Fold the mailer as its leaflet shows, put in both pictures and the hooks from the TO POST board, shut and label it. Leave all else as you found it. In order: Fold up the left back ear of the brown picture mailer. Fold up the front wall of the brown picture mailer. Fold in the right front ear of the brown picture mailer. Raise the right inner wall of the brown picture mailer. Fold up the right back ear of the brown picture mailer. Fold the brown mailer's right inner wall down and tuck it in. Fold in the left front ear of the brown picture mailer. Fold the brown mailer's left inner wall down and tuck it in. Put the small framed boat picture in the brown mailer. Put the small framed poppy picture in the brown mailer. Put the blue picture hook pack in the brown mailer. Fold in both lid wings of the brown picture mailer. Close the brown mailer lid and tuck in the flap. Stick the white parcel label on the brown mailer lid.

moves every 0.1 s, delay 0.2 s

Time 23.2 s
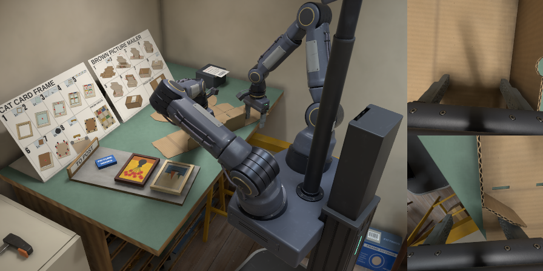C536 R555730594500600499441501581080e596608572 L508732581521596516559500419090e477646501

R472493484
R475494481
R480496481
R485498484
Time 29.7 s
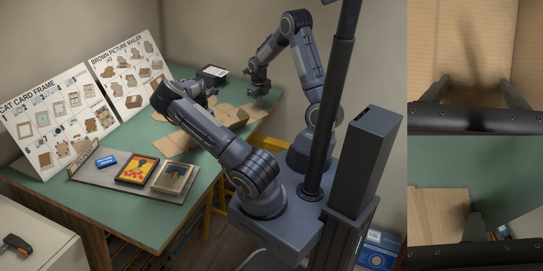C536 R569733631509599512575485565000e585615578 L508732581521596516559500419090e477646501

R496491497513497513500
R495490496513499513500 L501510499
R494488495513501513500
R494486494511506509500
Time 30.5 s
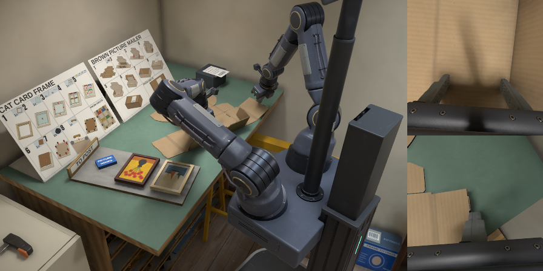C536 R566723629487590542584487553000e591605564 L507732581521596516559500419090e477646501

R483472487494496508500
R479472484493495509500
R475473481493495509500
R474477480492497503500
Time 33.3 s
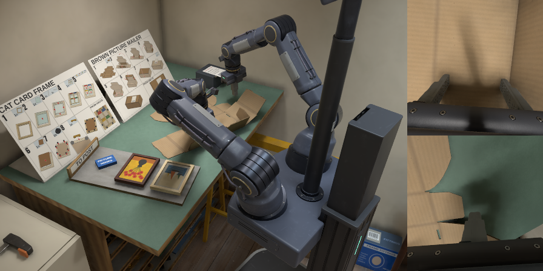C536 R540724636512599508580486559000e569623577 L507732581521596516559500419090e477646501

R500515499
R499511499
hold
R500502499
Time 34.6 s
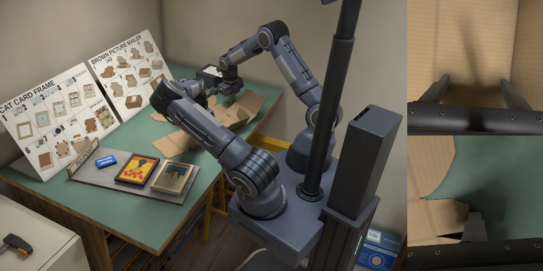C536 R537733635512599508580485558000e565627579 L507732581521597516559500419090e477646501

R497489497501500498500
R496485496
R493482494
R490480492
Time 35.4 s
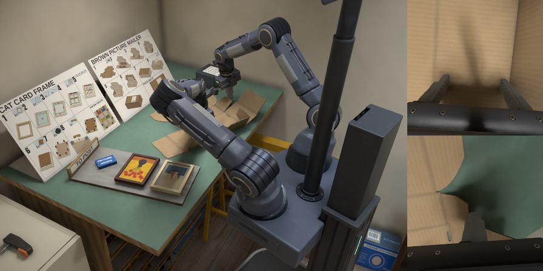C536 R533720632515598510580482558000e566622573 L507732581521597516559500419090e477646501

R475500481496499506500
R478503484495500507500
R480507484494500508500
R482512486494500508500
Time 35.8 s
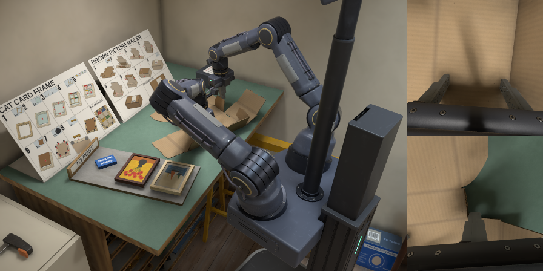C536 R523719624507600505580492559000e565622572 L507732581521596516559500419090e477646501

R484516487495500508500
R488518490495500508500
R492517493495500507500
R495515496495500506500
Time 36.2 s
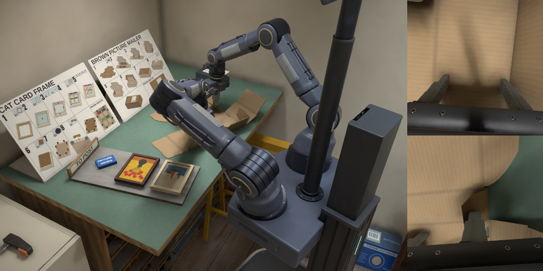C536 R516725619495600497580505559000e565624575 L507732581521596516559500419090e477646501

R497512497496500505500
R499507499
R500502499
hold
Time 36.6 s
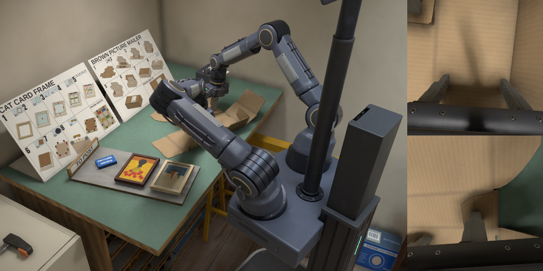C536 R514730618489599492580514559000e567626579 L507732581521596516559500419090e477646501

hold
R500489500500500497540
R500478501499500493500
R500465502498500488500
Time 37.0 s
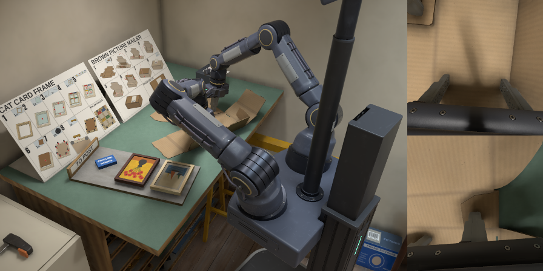C536 R514729618490599492580513559000e566626578 L507732581521596516559500419090e477646501

R501460504497499486500
R505469513495499487500
R509485521493500490500
R512499524491500492500
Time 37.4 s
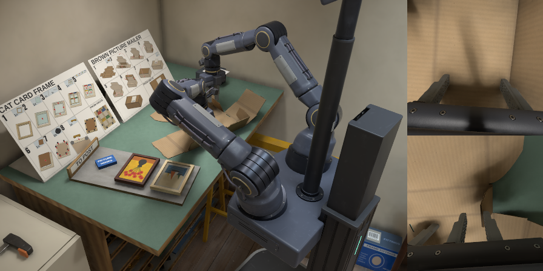C536 R515714621508599487581501559040e562628577 L507732581521596516559500419090e477646501

R511507521491500493500
R507514512492500494500
R504518504492500494500
R502518500493500495500
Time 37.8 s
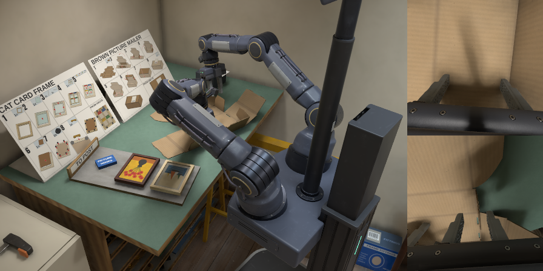C536 R519716629518595475581500559040e558643586 L507732581521596516559500419090e477646501

R501516500495500496500
R501510499497500498500
hold
R500499499
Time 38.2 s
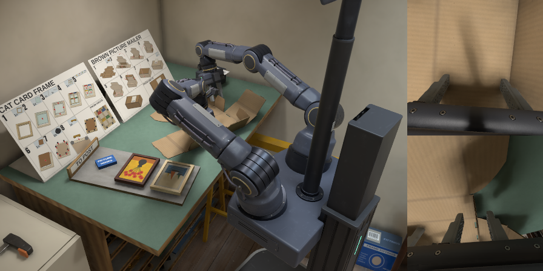C536 R519723629524591467581500559040e555655590 L507732581521596516559500419090e477646501

R500499499500500500493
hold
hold
R501500500500500500493
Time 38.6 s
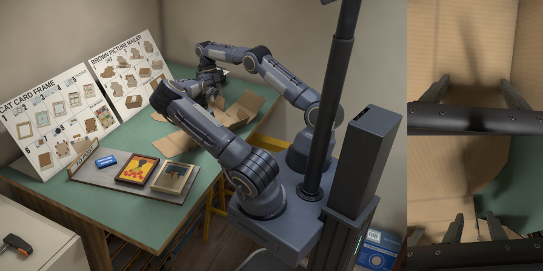C536 R519723629524591467581500559036e555655590 L507732581521596516559500419090e477646501

R500500500500500500493
R500499499500500500493
R501499499500500500493
R501499499500500500493
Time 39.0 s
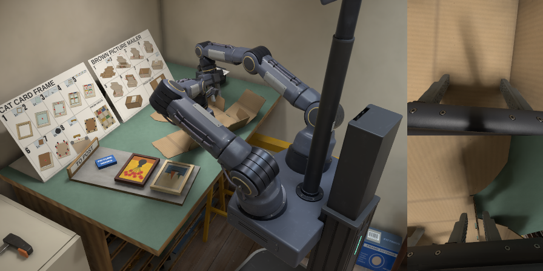C536 R519723629524591467581500559022e555656590 L507732581521596516559500419090e477646501

R501500500500500500493
R501500500500500500494
R501500499500500500496
R500500499500500500497
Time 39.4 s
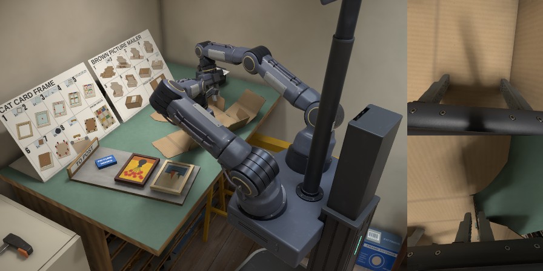C536 R519723629524591467581500559009e555656590 L507732581521596516559500419090e477646501

hold
R501499500500500500497
hold
hold
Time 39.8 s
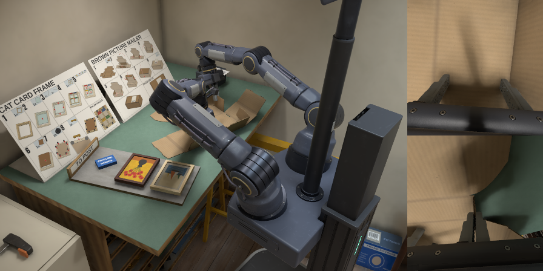C536 R519723629524591467581500559002e555656590 L507732581521596516559500419090e477646501

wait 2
R502496498507500504500
R503492495512500509500
R505490493515500511500e516440474
R506491493513500510500
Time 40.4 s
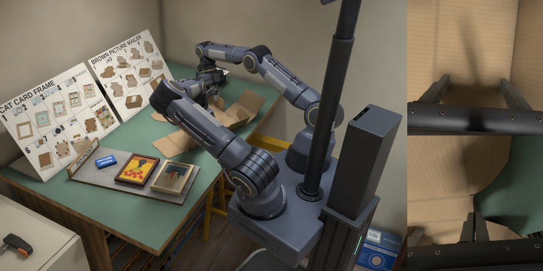C536 R519722629520594473581500559002e558643586 L507732581521596516559500419090e477646501

R506491492513500509500
R507491491513500510500
R507492491512500510500
R507492490512500510500
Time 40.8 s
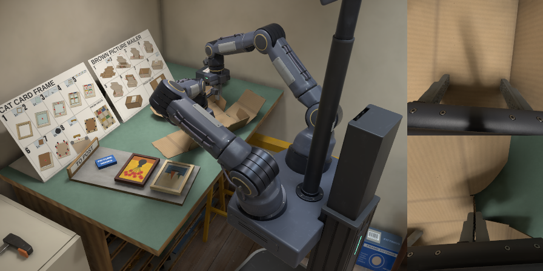C536 R521719626505600495581499559002e566624576 L508732581521596516559500419090e477646501

R507493490513500509500
R507494489513499510500
R507495489512499510500
R507495489512499510500
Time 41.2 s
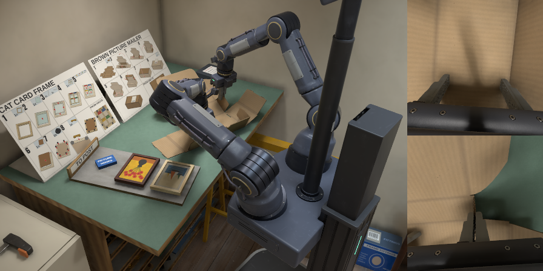C536 R524717623490598516581499558002e575612566 L508732581522596515558500419090e477646501

R507497488513499509500
R507498488513499509500
R507500488512499509500
R507501488512499509500
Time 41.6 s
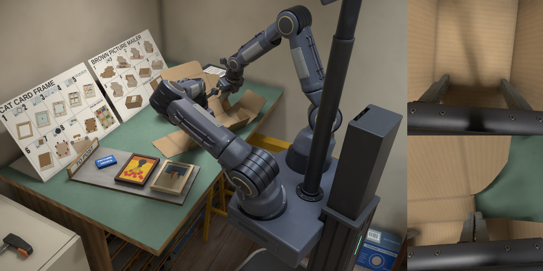C536 R527716619475590536581500558002e578607557 L508732581522596515558500418090e477646501

R507503487512499509500
R507505487511499509500
R506507488510499508500
R507509488509499506500
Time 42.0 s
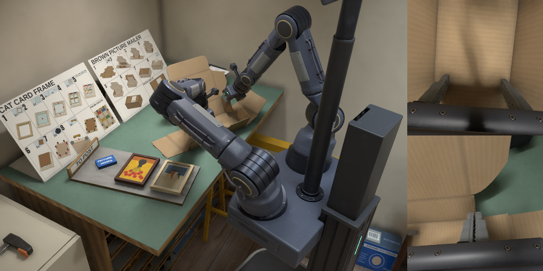C536 R529716615461574554581500558002e571607546 L508732581522596515558500418090e477646501

R507512488504499502500
R507514488499499499500
R505512492
hold
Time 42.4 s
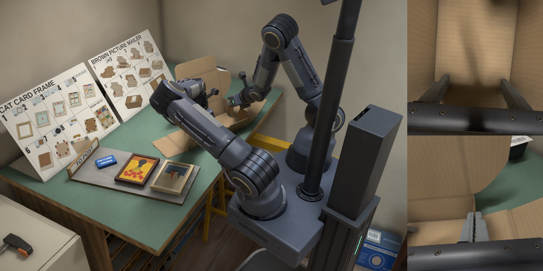C536 R532718612454562564581500558002e563611542 L508732581522596515558500418090e477646501

hold
hold
L500500500
L499488499
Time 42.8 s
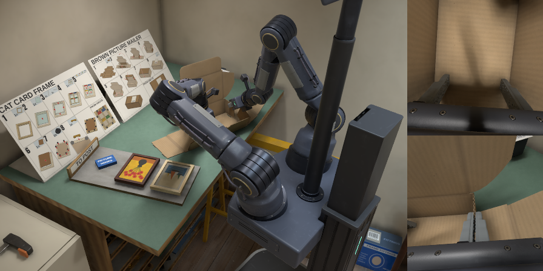C536 R533719611454562564581500559002e563611542 L508732581522596515558500418090e477646501

L498471496500496503500
L496460491500493507520
L492459481501487514500
L487460471501482521500
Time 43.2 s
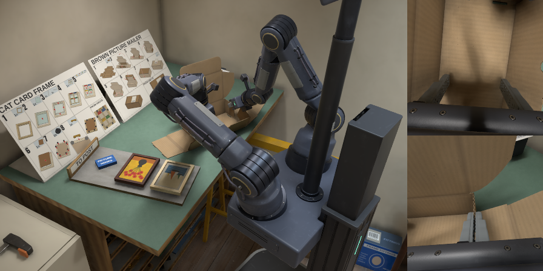C536 R533719611454562563581500559002e563611542 L507722579516597516562503422090e480639498

L487466468501481523500
L489474471502483521500e529463481
L496491478503489515500
R500507498 L502508487503496509500
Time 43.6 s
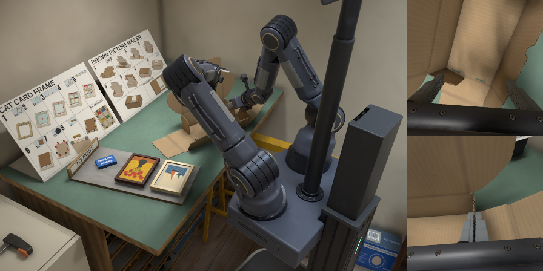C536 R533719611454562563581500559002e563611542 L501707567481596519576526441110e493618488

L503514496
L500511502
L496508506497500496500
L492507509494500492500
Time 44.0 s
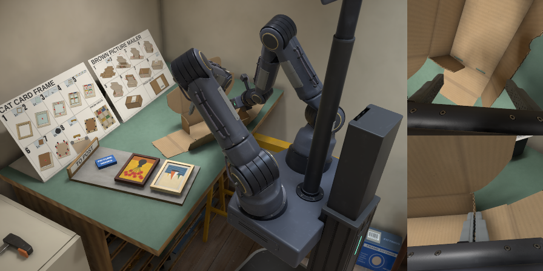C536 R533719611454562563581500559002e563611542 L502711564473594521576534444110e495616488

L491507511493500490500
L490508512493500490500
L491509511493499491500
L492509510493499491500
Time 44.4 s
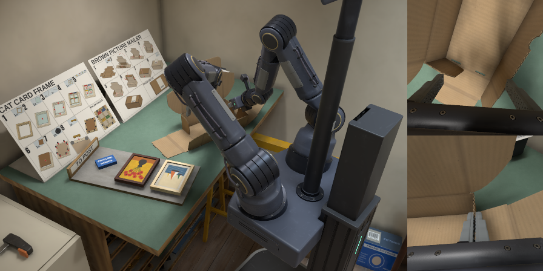C536 R533719611454562563581500559002e563611542 L499712568488599510579515440110e489623492

L495511507495500493500
L497512503497500495500
L499510501499499498500
R500507498 L499509500
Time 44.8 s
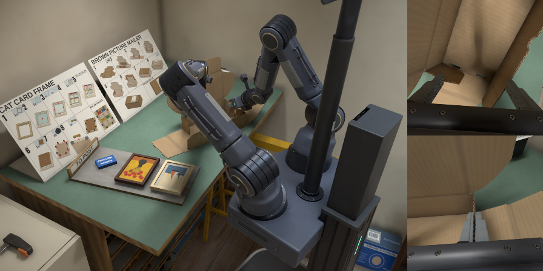C536 R533719611454562563581500559002e562611542 L497715570501600499580499440109e485631498

hold
hold
R500500500500500500500
hold
hold
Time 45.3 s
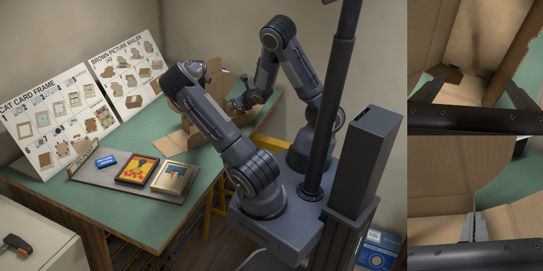C536 R533719611454562564581500559002e562611542 L497715570501600499580499440109e485631498

hold
hold
R500500500500500500518
hold
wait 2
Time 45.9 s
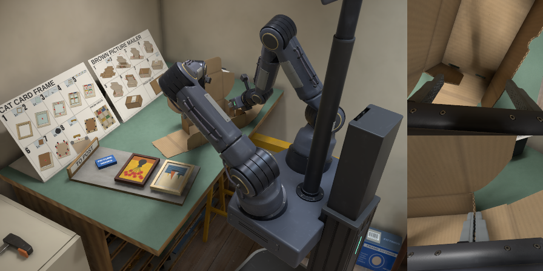C536 R533719611454562564581500558002e563611542 L497715570501600499580499440109e485631498

hold
hold
R500499499498500499500
R502497497492499494500
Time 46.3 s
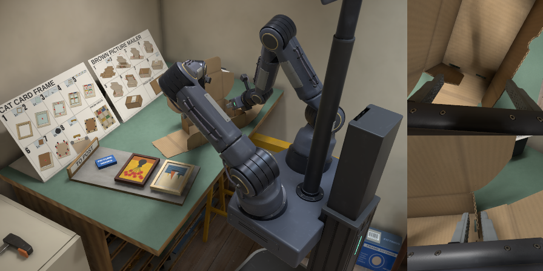C536 R533719611454562563581500558020e562611542 L497715571501600500580499440110e485631498

R503493494487500490500
R506484493483501487500
R508477492480500485480
R518476500481500487500
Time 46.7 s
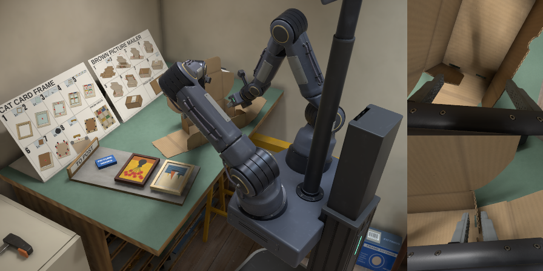C536 R534716609463578551581500558020e576604543 L497715571501600500580499440110e485631498

R529479510485500490500
R538486521491499496500
R543492528496499500500
R545494531499499502500
